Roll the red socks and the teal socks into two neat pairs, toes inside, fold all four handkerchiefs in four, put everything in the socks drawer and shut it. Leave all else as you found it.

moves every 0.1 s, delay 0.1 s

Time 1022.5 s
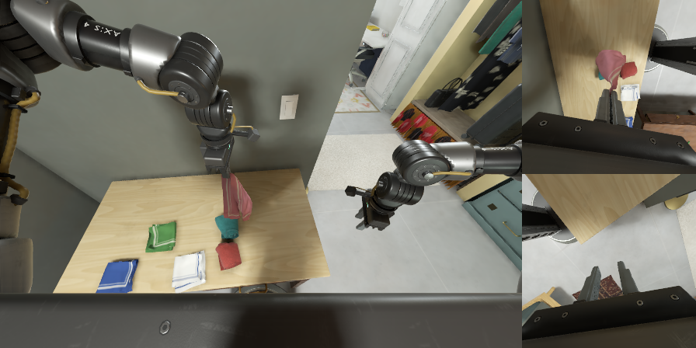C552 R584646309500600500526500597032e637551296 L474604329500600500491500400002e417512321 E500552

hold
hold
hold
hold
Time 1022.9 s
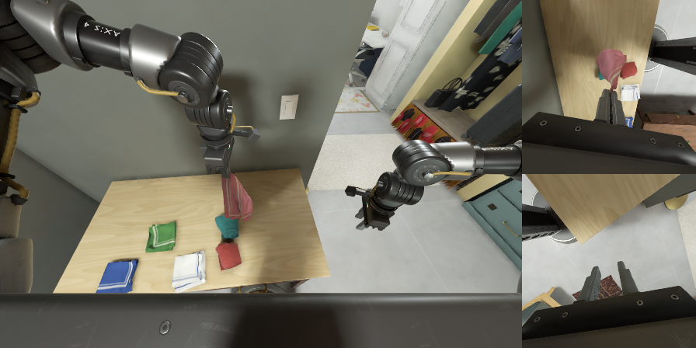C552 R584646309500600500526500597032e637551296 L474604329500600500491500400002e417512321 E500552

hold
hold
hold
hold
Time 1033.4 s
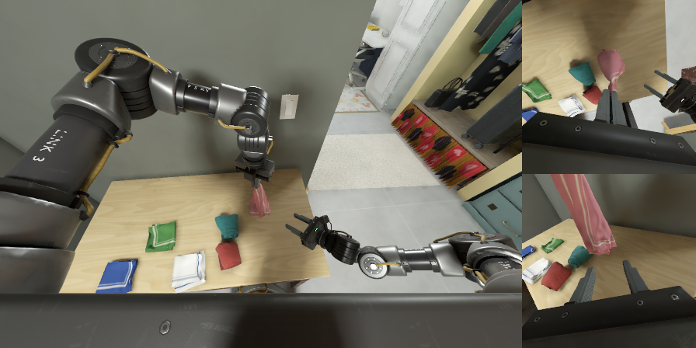C552 R530671322430538560565500576050e629609273 L495628336500600500591500458002e439536330 E500552

hold
hold
hold
hold
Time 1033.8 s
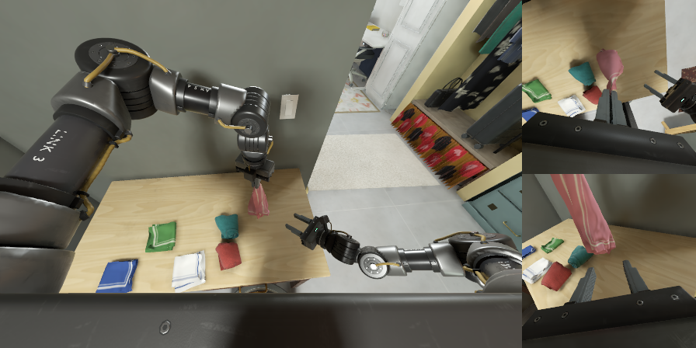C552 R530671322430538560565500576050e629609273 L495628336500600500591500458002e439536330 E500552

hold
hold
hold
hold
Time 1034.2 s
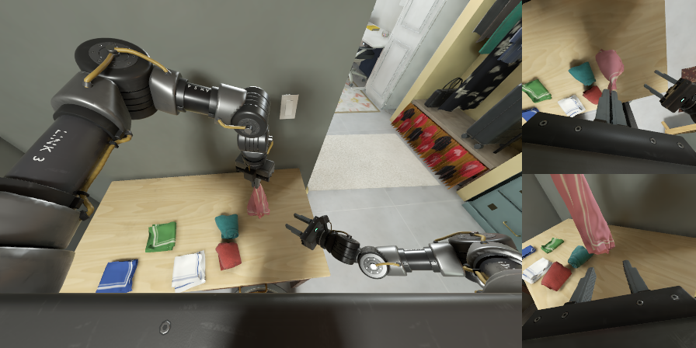C552 R530671322430538560565500576050e629609273 L495628336500600500591500458002e439536330 E500552

hold
hold
hold
hold
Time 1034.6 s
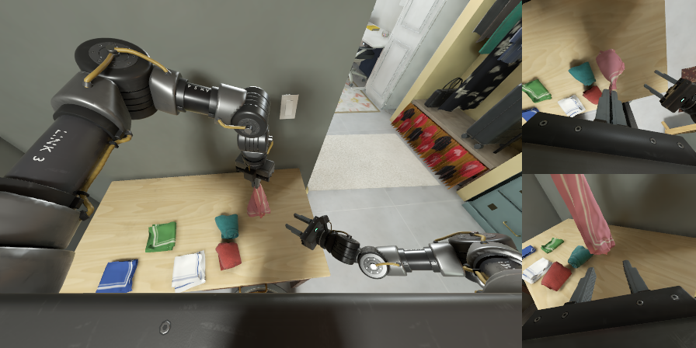C552 R530671322430538560565500576050e629609273 L495628336500600500591500458002e439536330 E500552

hold
hold
hold
hold
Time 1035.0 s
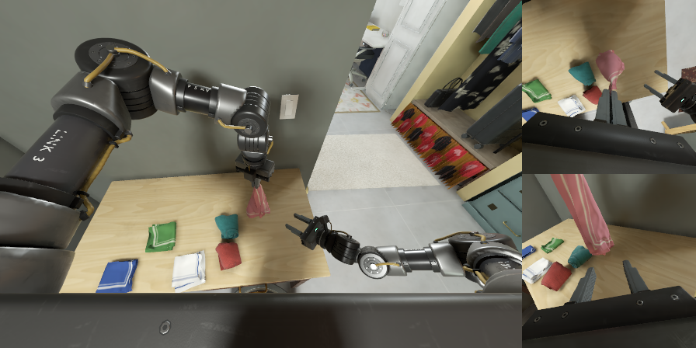C552 R530671322430538560565500576050e629609273 L495628336500600500591500458002e439536330 E500552

hold
hold
hold
hold
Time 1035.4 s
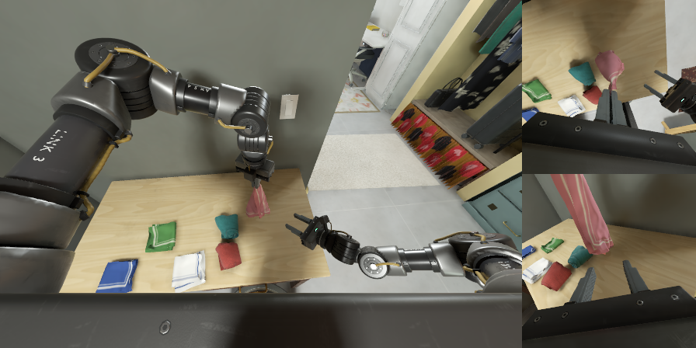C552 R530671322430538560565500576050e629609273 L495628336500600500591500458002e439536330 E500552

hold
hold
hold
hold
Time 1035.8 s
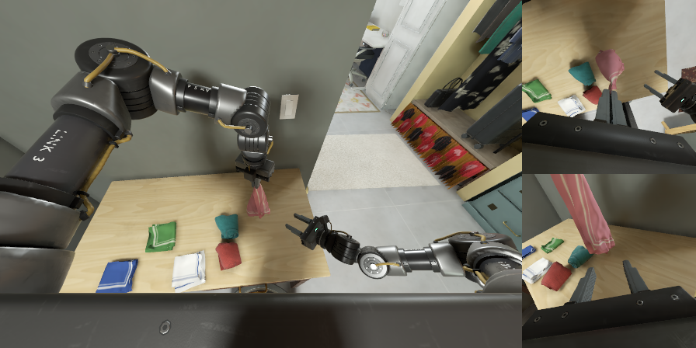C552 R530671322430538560565500576050e629609273 L495628336500600500591500458002e439536330 E500552

hold
hold
hold
hold
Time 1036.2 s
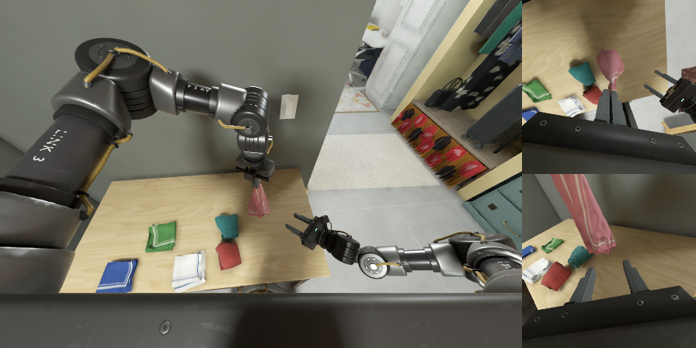C552 R530671322430538560565500576050e629609273 L495628336500600500591500458002e439536330 E500552

hold
hold
hold
R499500501500498500500 L500500500500506500500
R499501503500495500500 L499500500500513500500
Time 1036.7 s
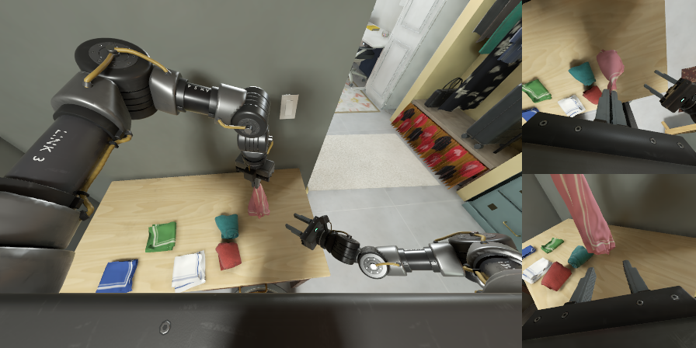C552 R529671322429538560565500576050e629609273 L495628336500600500589500455002e439536330 E500552

R500501504500494500500 L499499500500516500500
R500501504500494500500 L499499500500516500500
R499501504500494500500 L500500500500517500500
R499500504501494501500 L500500499500517500500
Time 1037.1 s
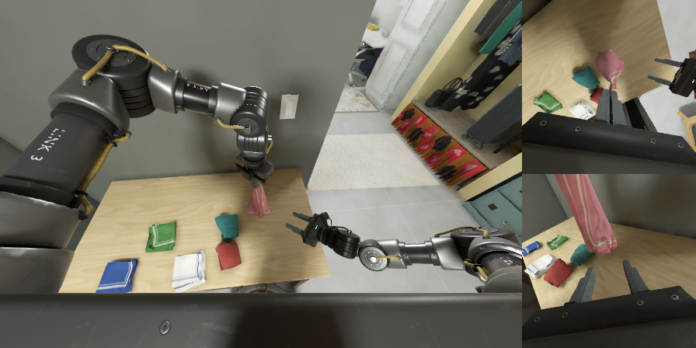C552 R529672324424538554558500582050e630606276 L494628336500600500576500435002e439535329 E500552

R499500503501494501500 L499499499500516500500
R499501504500494500500 L499499500500516500500
R499501504500494500500 L499500500500517500500
R499501504500495500497 L499500500500517500500e502494499
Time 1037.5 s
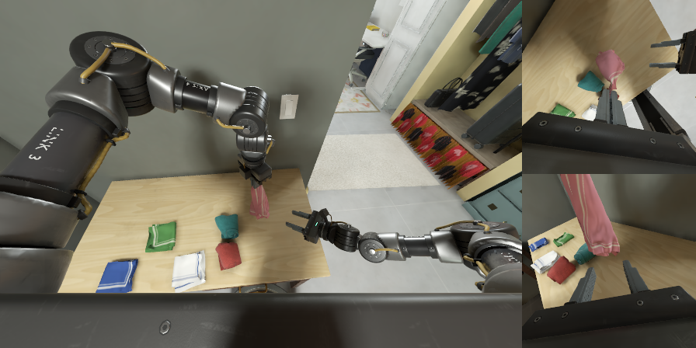C552 R529672325420537547551500586050e630605279 L494628336500600500558500419002e439534329 E500552

R499500503500494500497 L499500500500517500500
R499501503500494500500 L499499500500516500500
R500501503500494500500 L499500499500516500500
R500501504500494501500 L499499499500516500500
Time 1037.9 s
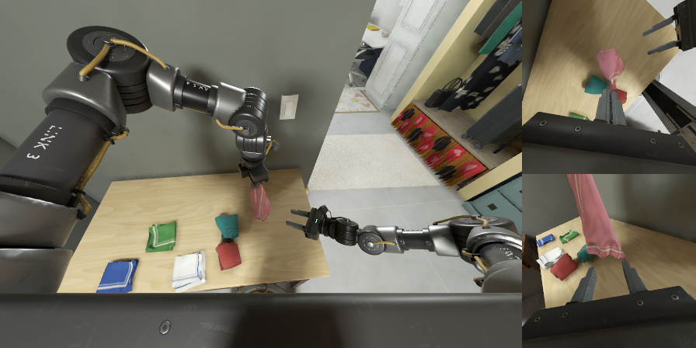C552 R529673327416536540543500590047e629603282 L494629336500600500537500407002e439532329 E500552

R500501504500494501500 L499500500500517500500
R499501504500495500500 L499500500500517500500
R499500504500495500500 L499500500500517500500
R499501503500494500500 L499499500500516500500e503493498
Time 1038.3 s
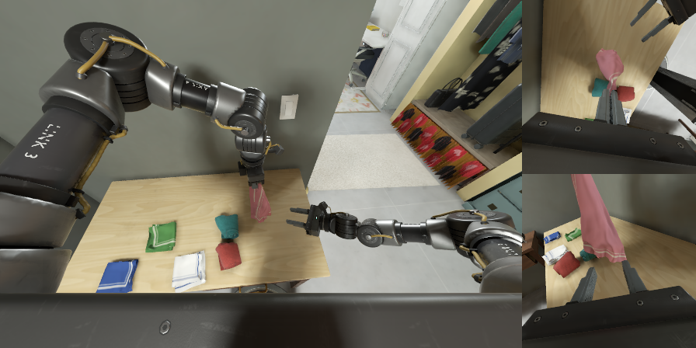C552 R529673328413536533536500593047e628602284 L494629336500600500513500401002e439531329 E500552

R499501503500494500500 L499499500500516500500
R500501503500494500500 L500499500500516500500
R500501503500494500500 L500500500500516500500
R500500504500494500500 L499500500500517500500
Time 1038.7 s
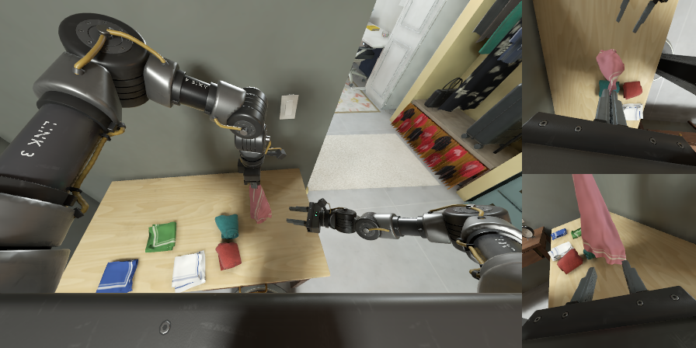C552 R528674330410535526527500596047e626601288 L493628336500600500490500401002e440529328 E500552

R499500504500494500500 L499500499500517500500
R499501504500494501500 L499499499500517500500
R499501503500494501500 L499499499501517501500
R500501503500495500497 L499500500501516502500
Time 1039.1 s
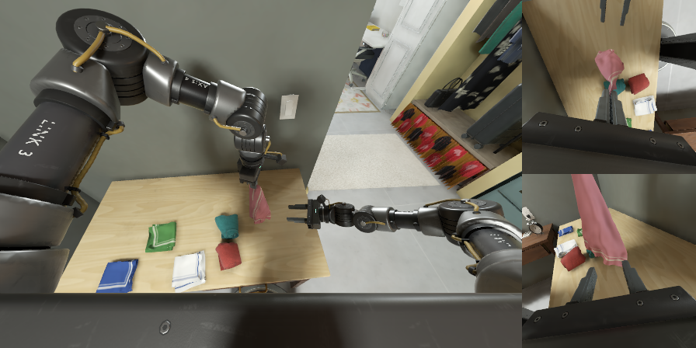C552 R528674331408534518519501598047e624600291 L493628336500600501465500406002e441527328 E500552

R500501503501495500500 L499500500502516502500
R500501503500494500500 L499500500502516502500
R500500502500496500500 L499499499502517503500
L499499500502516503500e509492497
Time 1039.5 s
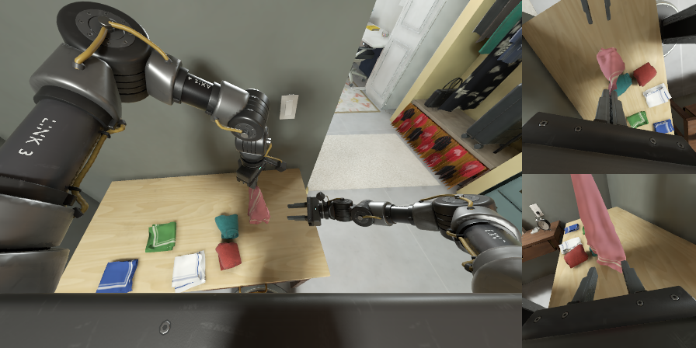C552 R528674333407534511512500599044e622599294 L493628336497600503444501417002e443526327 E500552

L499499500502516502500
L500500499502517502500
R500500500 L500500499502517502500
L499500500502516503500
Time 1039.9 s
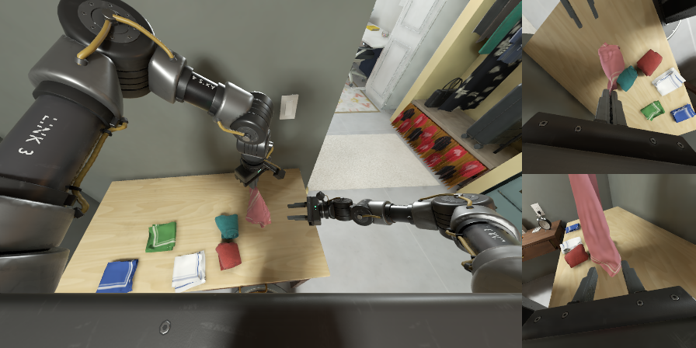C552 R528674333407534511512500599044e622599294 L493628336495600507426501433002e446523326 E500552

L499500501502516503500
L499500500502516502500
L500499499501510501500
hold
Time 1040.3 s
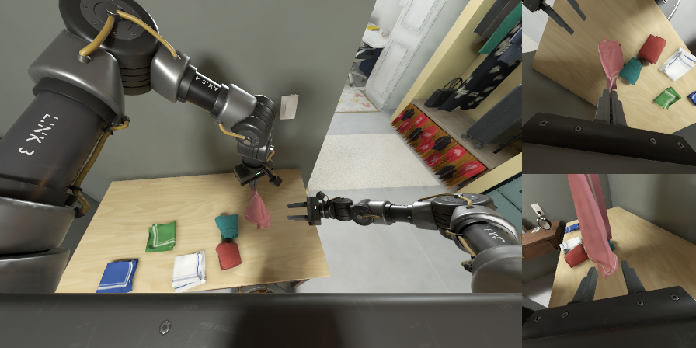C552 R528674333407534511512500599044e622599294 L492628336494599511414500449002e448522325 E500552

hold
hold
L499500501502507500500e502495498
L499500500504514501500
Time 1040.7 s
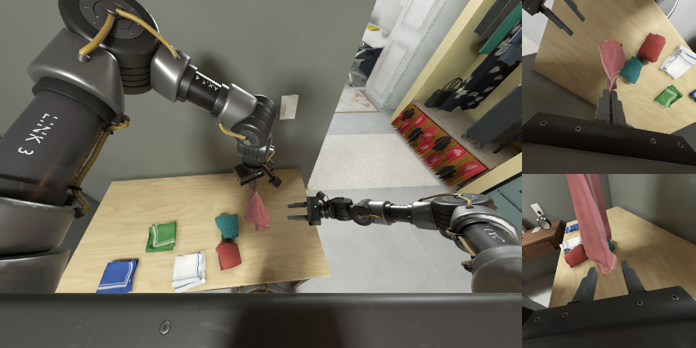C552 R528674333407534511512500599044e622599293 L492628336494599512412500453002e448521325 E500552

L499500500505517501500
L499500499505516501500
L499499500505516500500
L499499500505517500500
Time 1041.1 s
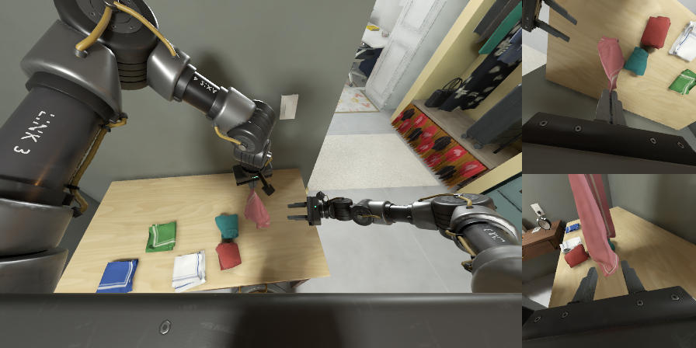C552 R528674333407534511512500599044e622599294 L492628336497598521403502475002e448519324 E500552

L499500500505517501500
L499500500505516501500
L499500500505516501500
L499499499505516501500
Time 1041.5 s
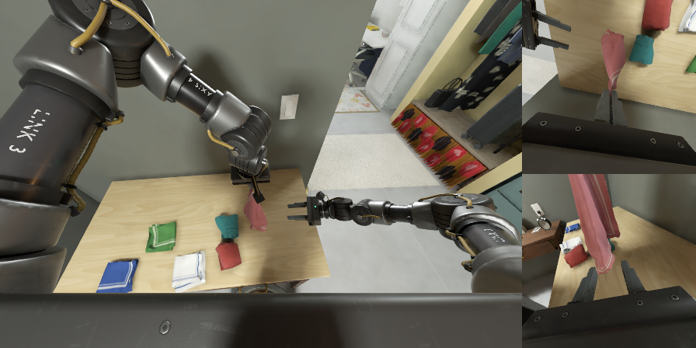C552 R528674333407534511512500599044e622599294 L492628336501596528400502499002e447518324 E500552

L500499499505517501500e498496499
L500499500505517500500
L499500500505517499500
L499501500505516498500
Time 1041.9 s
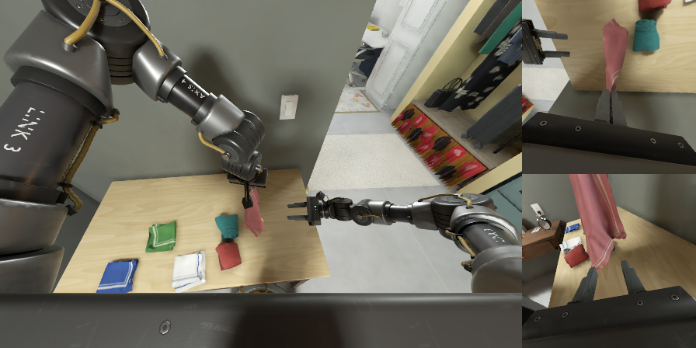C552 R528674333407534511512500599044e622599294 L492628336507594533402500521002e446517324 E500552

L499500500504516497500
L499499500504516497500
L499499500504517497500
L499500500505517497500
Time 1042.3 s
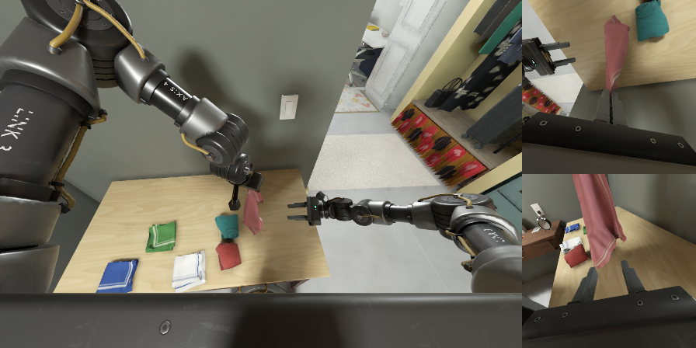C552 R528674333407534511512500599044e622599294 L491628336521591536411502546002e436520326 E500552

L499500500504517497500e466517504
L499500500504516497500
L499500500504516497500
L499500499505517497500
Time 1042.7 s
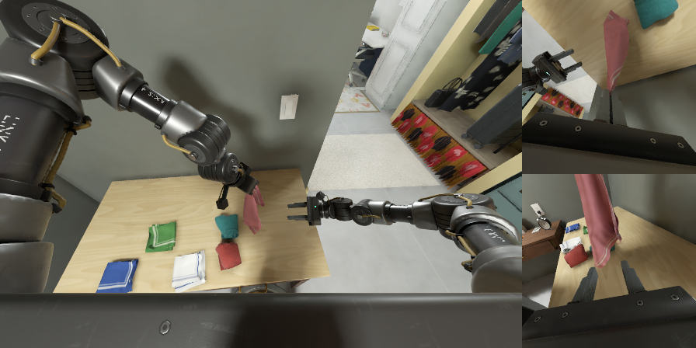C552 R528674333407534511512500599044e622599293 L491628336533588535425502566002e423526327 E500552

L499499499505517497500
L499499499504517497500
L500500499502517496500
L500500500502517495500
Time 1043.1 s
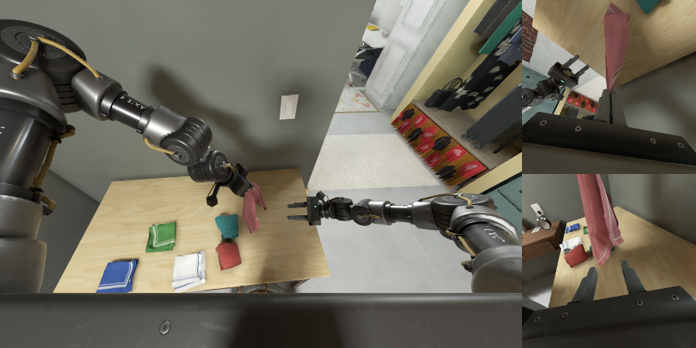C552 R528674333407534511512500599044e622599294 L491628336545584531443500582002e409532326 E500552

L500500501502516495500
L500500500502516495500
L500500499501517494500
L499499500501517494500
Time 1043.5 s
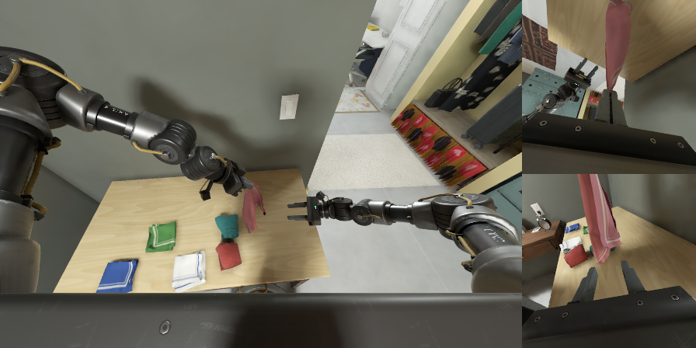C552 R528674333407534511512500599044e622599294 L491628336557580520464502593002e397539323 E500552

L499499500501517495500
L499499500501517495500
L499500499501517495500
L499500499502516495500e496502498
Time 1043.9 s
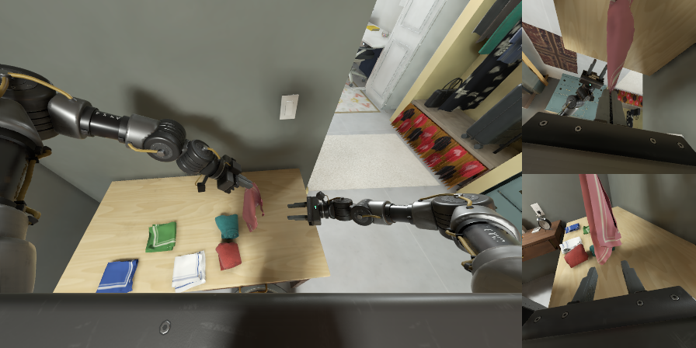C552 R528674333407534511512500599044e622599294 L490628336566575506488502599002e392543320 E500552

L499499499502516495500
L499499499501515495500
L499500500500510497500
hold
